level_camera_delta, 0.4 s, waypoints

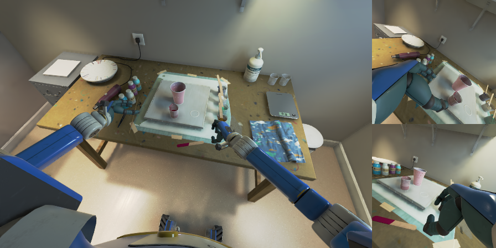R 128 680 450, -44 86 27, 7 -27 96, 18, tips 17 24 106, 17 70 108, 6 43 74. L -238 549 502, 78 46 43, 57 -22 -79, 68, tips 15 -5 125, 21 -88 126, 4 -88 125. Camera 788, 0 80 60, 100 0 0

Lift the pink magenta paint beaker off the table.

R453561516481488458501t500500501i500500500m500500500 L593599576510510519501t500500500i500500499m500500500
